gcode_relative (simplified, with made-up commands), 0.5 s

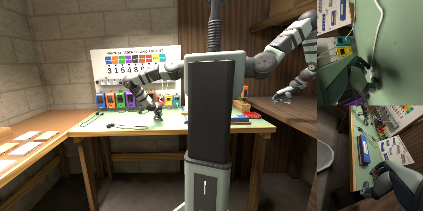R 333 -379 173, 0 0 -100, 42 91 0, 14, tips 14 21 90, 14 58 91, 5 37 62, -9 33 55. L 329 459 1, 19 63 -75, -96 28 -1, 16, tips 13 -19 91, 14 -59 92, 5 -36 62, -9 -34 55. Base. Camera -820 -64 447, 89 38 -25, 38 -92 -5

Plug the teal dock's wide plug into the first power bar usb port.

T1 G91 G1 X-0.2 Y0.3 Z0.2 A0.0 B0.0 C0.0 S14.2
T2 G91 G1 X0.4 Y-0.4 Z6.9 A0.0 B0.0 C0.0 S5.8
T2 M100 (thumb) 0.8 -2.7 -0.6
T2 M100 (index) 1.4 5.2 -0.1
